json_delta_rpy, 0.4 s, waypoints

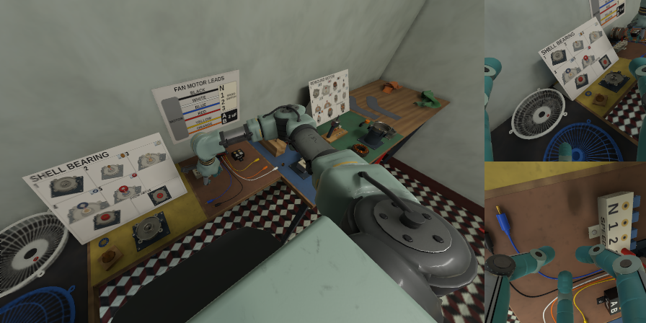R 542 -160 91, 23 -3 -97, 73 -65 20, 27, tips 0 -22 147, 19 11 147, -18 10 147. L 283 510 375, 80 -54 -25, -50 -84 21, 142, tips 0 82 147, 71 -41 147, -71 -41 147. Base. Head -33 48. Camera 91 -41 676, 57 -37 -74, -54 -84 0

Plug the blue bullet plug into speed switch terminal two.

{"right": {"position": {"x": -40.4, "y": 16.9, "z": -6.6}, "rotation": {"roll": 20.8, "pitch": 23.5, "yaw": -6.1}, "thumb": {"thumb_x": 0.0, "thumb_y": -0.7, "thumb_z": -0.3}, "index": {"index_x": -0.1, "index_y": -0.1, "index_z": 0.0}, "middle": {"middle_x": -0.2, "middle_y": 0.4, "middle_z": 0.2}}, "left": {"position": {"x": 0.0, "y": 0.1, "z": 0.0}, "rotation": {"roll": 0.1, "pitch": -0.1, "yaw": 0.0}}, "base": {"forward": 0.0, "left": 0.1, "turn_left": 0.0}, "head": {"pan": 0.1, "tilt": 0.0}}
